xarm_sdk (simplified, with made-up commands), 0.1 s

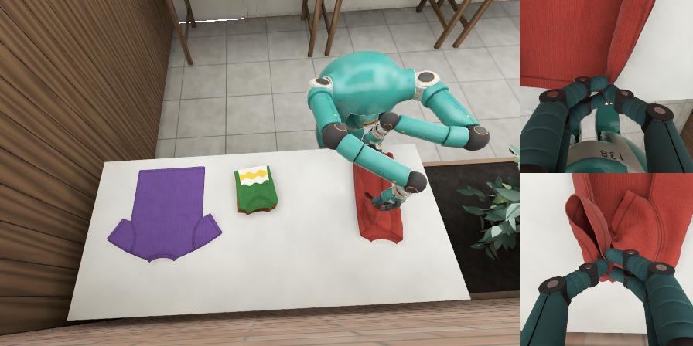R 590 -38 924, 0 -12 -99, 14 98 -12, 0, tips 0 -5 143, 12 7 145, -12 8 145. L 291 -25 857, 0 -18 -98, -1 -98 18, 0, tips 0 5 143, 12 -6 145, -12 -6 146. Base. Camera 904 -509 1963, -43 -1 -90, 6 100 -4
right.set_servo_cartesian([589.6, -38.5, 923.7, -173.4, 1.1, 172.2])
right.set_gripper_position(0)
right.move_thumb(0.0, -4.6, 142.8)
right.move_index(11.5, 6.8, 145.1)
right.move_middle(-11.5, 8.2, 145.2)
left.set_servo_cartesian([291.2, -25.3, 856.7, 169.6, -0.1, -0.7])
left.set_gripper_position(0)
left.move_thumb(0.0, 5.1, 143.4)
left.move_index(11.5, -6.0, 145.3)
left.move_middle(-11.5, -6.1, 145.6)
base.move(0.0, 0.0, 0.0)

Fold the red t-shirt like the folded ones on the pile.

right.set_servo_cartesian([592.3, -23.7, 914.6, -172.6, 1.9, 172.5])
right.move_thumb(0.0, 1.6, 140.0)
right.move_index(11.5, 1.3, 142.5)
right.move_middle(-11.5, 1.7, 142.5)
left.set_servo_cartesian([292.3, -19.9, 855.4, 168.0, -0.2, -0.7])
left.set_gripper_position(3)
left.move_thumb(0.0, -2.5, 140.0)
left.move_index(11.5, 0.9, 142.3)
left.move_middle(-11.5, 1.7, 142.4)
base.move(0.1, -0.2, 0.0)
